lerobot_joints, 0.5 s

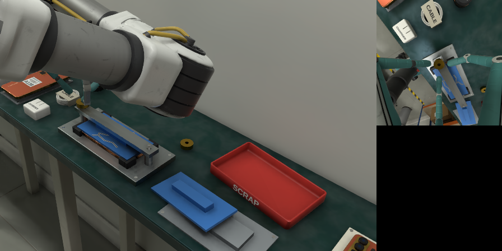R joints 60 11 -83 106 61 -99 147, 445 111 65, 0 0 -100, 56 -83 0, 43, tips 0 -28 167, 24 14 168, -25 14 167. Torso joints 444. Base. Camera -36 -615 623, 62 53 -58, 68 -73 6
{"j1.pos": 59.6, "j2.pos": 10.8, "j3.pos": -83.0, "j4.pos": 105.9, "j5.pos": 60.9, "j6.pos": -98.6, "j7.pos": 147.1, "grip.pos": 25, "thumb_x.pos": 0.0, "thumb_y.pos": -28.0, "thumb_z.pos": 167.5, "index_x.pos": 24.4, "index_y.pos": 13.9, "index_z.pos": 167.7, "middle_x.pos": -24.6, "middle_y.pos": 13.7, "middle_z.pos": 167.2, "t1.pos": 444.1, "forward.pos": 0.0, "left.pos": 0.0, "turn_left.pos": 0.0}

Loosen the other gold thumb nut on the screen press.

{"j1.pos": 58.6, "j2.pos": 10.7, "j3.pos": -83.8, "j4.pos": 104.8, "j5.pos": 59.6, "j6.pos": -97.3, "j7.pos": 147.0, "grip.pos": 25, "thumb_x.pos": 0.0, "thumb_y.pos": -28.0, "thumb_z.pos": 167.4, "index_x.pos": 24.7, "index_y.pos": 13.8, "index_z.pos": 167.6, "middle_x.pos": -24.7, "middle_y.pos": 13.7, "middle_z.pos": 167.1, "t1.pos": 444.1, "forward.pos": 0.1, "left.pos": 0.1, "turn_left.pos": 0.0}
